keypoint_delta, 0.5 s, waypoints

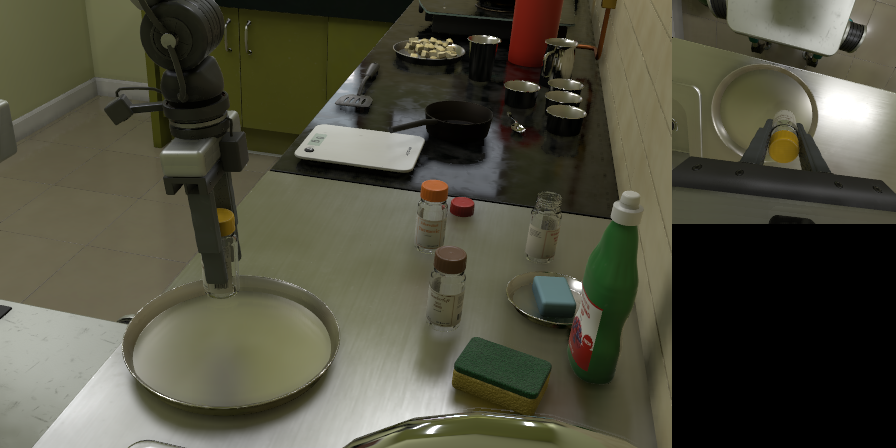R -119 464 749, 11 99 -2, 18 0 98, 41. Camera 556, 1 48 88, 100 -3 0

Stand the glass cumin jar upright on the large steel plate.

R468546481499501509498501488
